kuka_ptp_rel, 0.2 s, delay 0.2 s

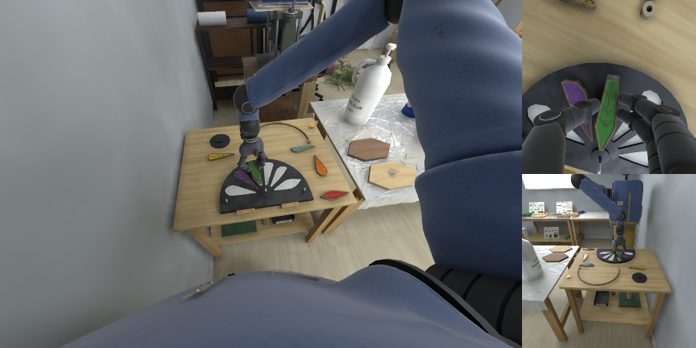R joints 108 14 -128 111 -54 4 -113, 664 -5 58, 1 -1 -100, 43 -90 2, 27, tips 0 -26 176, 15 23 178, -15 24 178. Torso joints 698. Base. Head -4 54. Camera 130 -8 724, 59 -4 -81, -7 -100 0

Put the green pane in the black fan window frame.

PTP_REL {A1 -0.72, A2 -0.10, A3 -0.32, A4 -0.48, A5 0.27, A6 -0.53, A7 -0.35}
GRIP(11.4)
